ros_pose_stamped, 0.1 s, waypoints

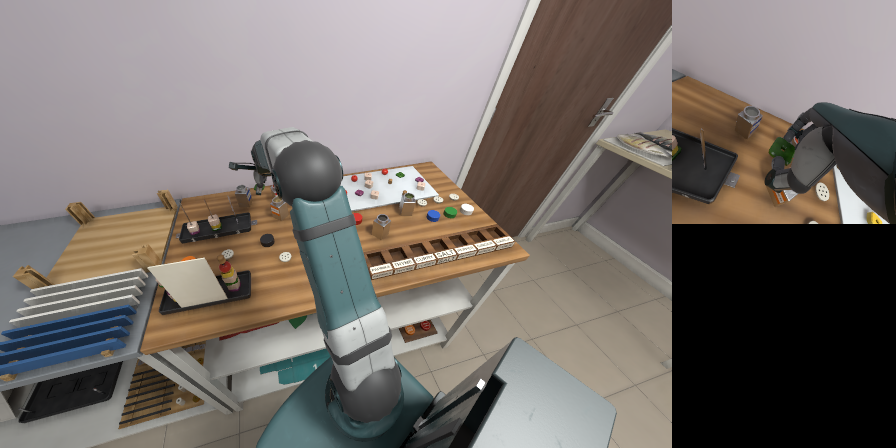R 715 -164 998, 17 21 -96, 81 -59 2, 17, tips 17 24 107, 18 67 108, 6 45 64. Base. Head -42 44. Camera 1 118 1521, 54 -48 -69, -67 -74 0
pose: {position: {x: 0.7155, y: -0.1636, z: 0.9978}, orientation: {x: -0.882, y: -0.451, z: -0.127, w: 0.055}}
gripper: {position: 0.0169}
thumb: {thumb_x: 0.0174, thumb_y: 0.0241, thumb_z: 0.1066}
index: {index_x: 0.0175, index_y: 0.0672, index_z: 0.1081}
middle: {middle_x: 0.0063, middle_y: 0.0448, middle_z: 0.0637}
base: {forward: 0.0000, left: 0.0000, turn_left: 0.000}
head: {pan: -0.731, tilt: 0.767}

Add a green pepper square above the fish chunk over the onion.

pose: {position: {x: 0.7393, y: -0.1065, z: 1.0093}, orientation: {x: -0.863, y: -0.486, z: -0.124, w: 0.060}}
gripper: {position: 0.0023}
thumb: {thumb_x: 0.0172, thumb_y: 0.0266, thumb_z: 0.1051}
index: {index_x: 0.0183, index_y: 0.0623, index_z: 0.1054}
middle: {middle_x: 0.0063, middle_y: 0.0442, middle_z: 0.0645}
head: {pan: -0.728, tilt: 0.767}
